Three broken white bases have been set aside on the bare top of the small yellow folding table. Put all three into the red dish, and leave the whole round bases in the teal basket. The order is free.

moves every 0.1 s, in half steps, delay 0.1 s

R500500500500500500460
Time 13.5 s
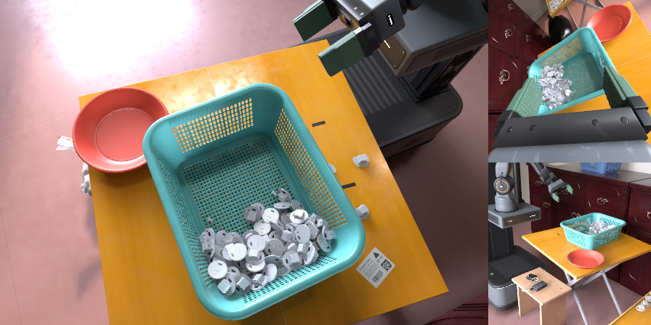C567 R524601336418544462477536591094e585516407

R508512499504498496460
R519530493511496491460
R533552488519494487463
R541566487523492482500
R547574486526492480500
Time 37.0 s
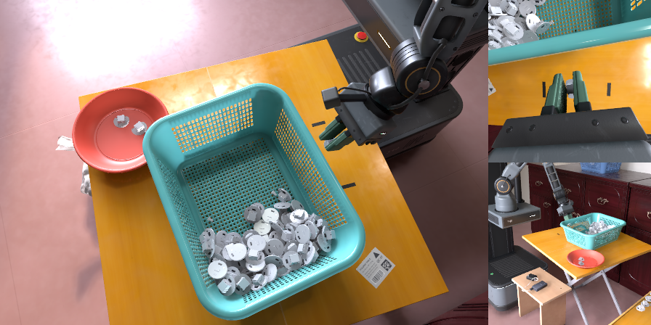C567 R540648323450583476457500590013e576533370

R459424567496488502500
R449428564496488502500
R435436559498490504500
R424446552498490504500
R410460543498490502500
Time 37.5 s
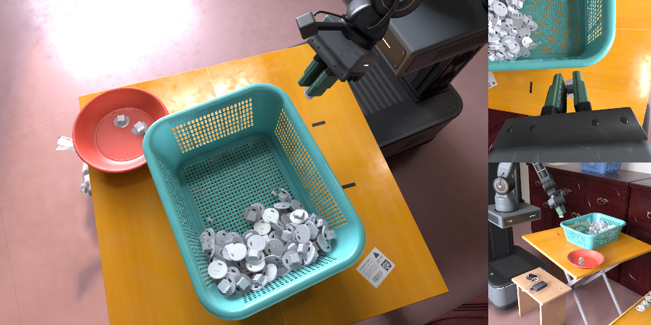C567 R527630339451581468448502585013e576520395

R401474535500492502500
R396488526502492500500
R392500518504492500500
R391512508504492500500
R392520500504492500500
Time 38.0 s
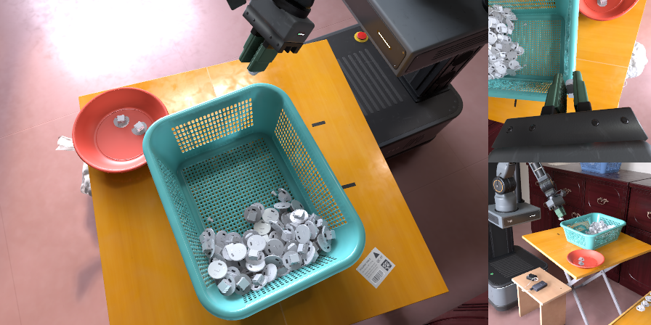C567 R501626347454581465441501580013e568520400

R394526494502492498500
R397532488502492498500
R399536484502492498500
R399540482502490500500
R399544480500490500500
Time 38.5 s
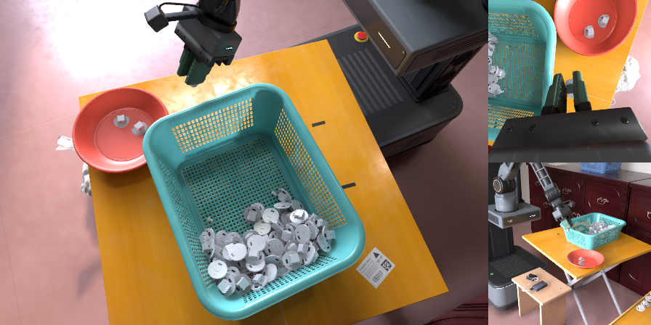C567 R474634345458583464435500576013e548531394

R402546476500490500500
R404548473500490500500
R406550469498490500500
R413554463498490502500
R421554458498490502500
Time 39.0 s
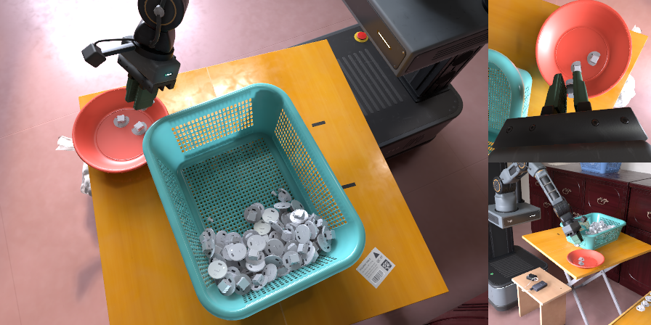C567 R448646339463584460428501569013e530551389

R439546457498492504500
R457536463498494504500
R480518474
hold
R500500494
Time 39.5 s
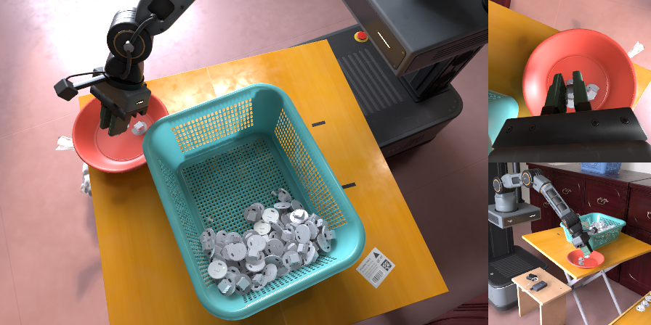C567 R437655331463583457424500565013e521572385

hold
hold
hold
hold
R500518498
R498534498
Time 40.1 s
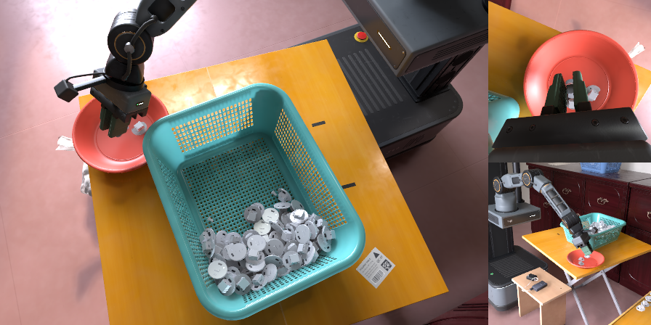C567 R437655331463583457424500565013e521573385

R498540496
R498532498
R500522498
R500512500500500500516
hold
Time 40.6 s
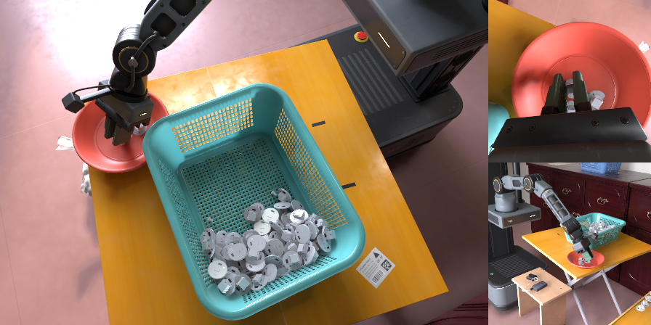C567 R436663330463582457424500565014e520579384

hold
hold
hold
hold
hold
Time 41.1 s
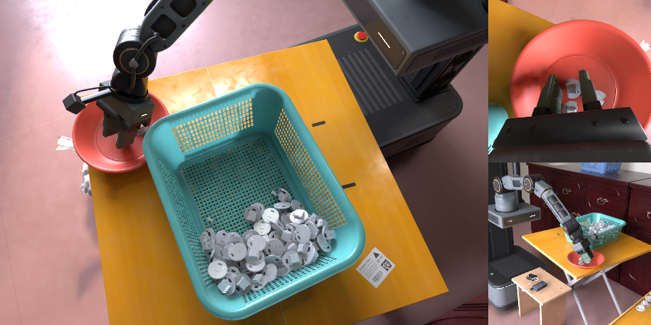C567 R436664330463583457424500565029e520580384

hold
R504476502
R507452509500500500527
R517426519
R526418530
R535414543
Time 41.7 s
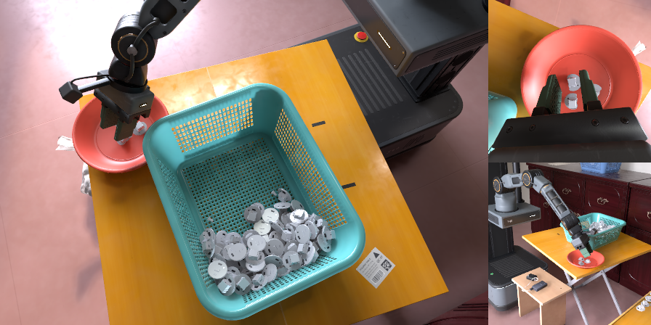C567 R438655332463583457424500565035e522571385

R540424549
R537440545
R529454534
R517476519
R507492509
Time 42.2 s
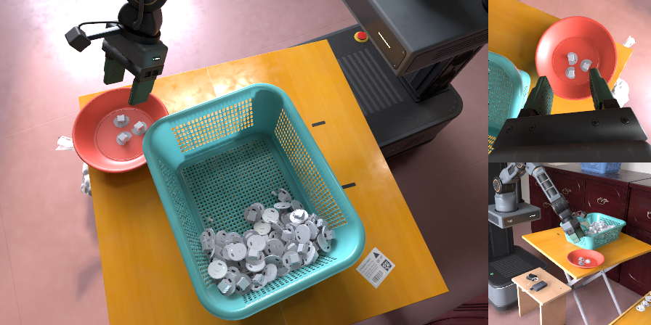C567 R447637343463582457424500565056e530549392

hold
hold
hold
hold
hold
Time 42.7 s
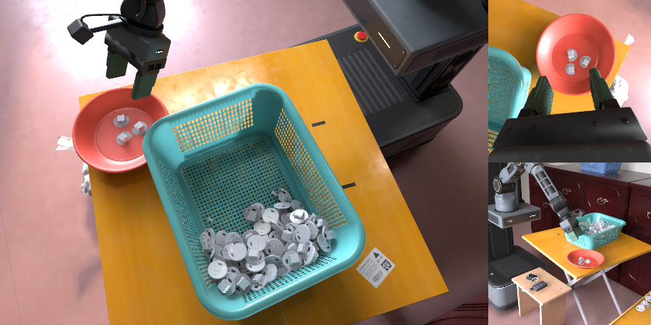C567 R448636344463583457424500565056e531548393

hold
hold
hold
hold
hold
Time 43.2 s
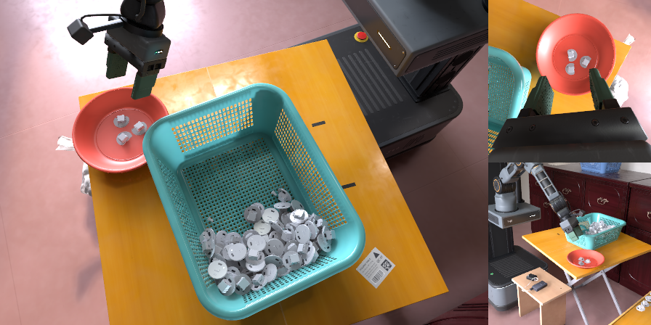C567 R448636344463583457424500565056e531548393

done
